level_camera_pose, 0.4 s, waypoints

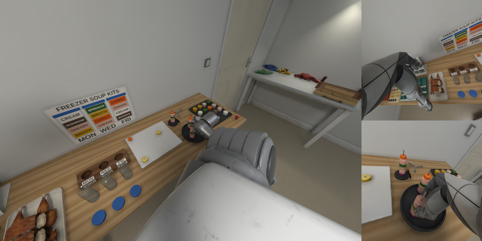R 89 652 606, -30 96 0, -1 0 100, 22, tips 14 24 134, 16 77 135, 7 47 72, -11 45 65. L -422 129 30, 0 100 0, 86 0 -51, 104, tips 9 10 133, 25 -112 135, 6 -113 135, -11 -113 131. Base. Head -59 43. Camera 764, 0 68 73, 100 0 0
R522663402470596500499500600022t500500500i500500500m500500500r500500500 L395532257500600500586500449104t500500500i500500500m500500500r500500500 B500500500 E500500

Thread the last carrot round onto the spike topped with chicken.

R520651401470596500499500600023m500500505r501498507
